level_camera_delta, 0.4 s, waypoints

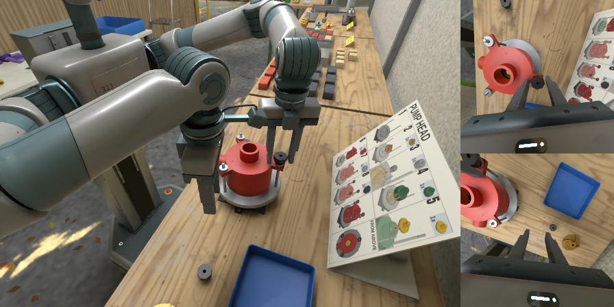R -48 388 296, 0 100 0, -11 0 -99, 42. L 122 416 446, 0 100 0, 100 0 -1, 45. Base. Camera 586, -2 67 75, 100 2 0

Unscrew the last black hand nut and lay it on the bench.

R500500500 L501501500500619500500 B500500500
